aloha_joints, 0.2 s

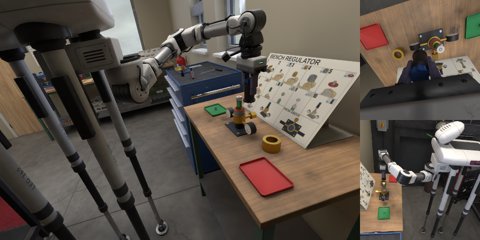R joints -47 108 80 112 -110 -92 -67, 666 -92 1050, -1 1 -100, 1 100 1, 35. Torso joints 652. Base. Camera 309 -633 1282, 12 88 -46, 96 -22 -17
[-0.818, 1.885, 1.400, 1.960, -1.928, -1.614, -1.163, 0.32, 0.652, 0.000, 0.000, 0.000]

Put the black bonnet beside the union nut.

[-0.696, 1.870, 1.461, 1.931, -1.891, -1.571, -1.240, 0.00, 0.653, 0.000, 0.000, 0.000]
